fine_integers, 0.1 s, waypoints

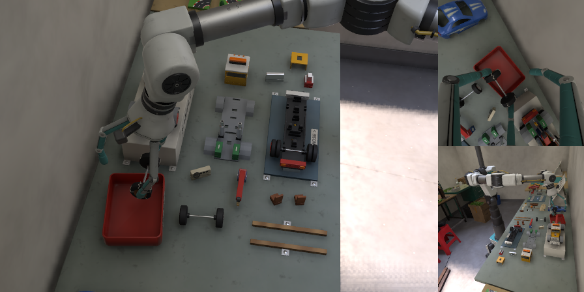R 746 37 139, 27 12 -95, 69 -72 10, 101, tips 0 -58 200, 48 27 200, -51 29 200. Camera 372 553 1016, 22 -58 -79, -92 -39 3
74582,3728,13932,-28642,-11720,-4713,10146,0,-5751,19971,4790,2725,19978,-5082,2950,19974

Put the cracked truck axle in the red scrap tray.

76000,6480,10660,-27883,-13699,-5365,9974,0,-5653,19972,4783,2778,19975,-4956,2807,19975
